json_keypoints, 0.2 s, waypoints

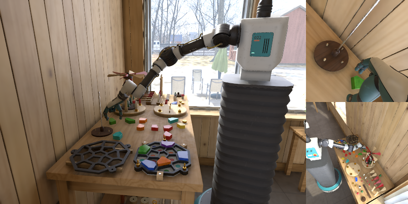R 186 -776 51, -7 -2 -100, 42 -91 -1, 65, tips 15 7 124, 24 87 125, 6 87 126, -10 40 66, -22 39 59. Base. Camera 1131 -130 489, -89 -36 -29, -37 93 0
{"arm": {"points": [194.8, -773.4, 170.7, 168.4, -737.6, 51.4, 204.4, -815.0, 50.7], "thumb": [15.0, 6.5, 124.5], "index": [23.9, 87.0, 125.5], "middle": [6.3, 86.7, 125.6], "ring": [-9.8, 40.2, 65.8], "little": [-21.6, 39.3, 59.1]}, "base": [0.0, 0.0, 0.000]}

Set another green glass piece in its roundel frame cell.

{"arm": {"points": [173.5, -802.4, 170.5, 147.4, -767.8, 50.8, 182.6, -845.1, 51.0], "thumb": [14.7, 6.0, 124.5], "index": [23.9, 86.8, 125.5], "middle": [6.3, 86.5, 125.6], "ring": [-9.9, 40.3, 65.1], "little": [-21.4, 39.3, 59.1]}}
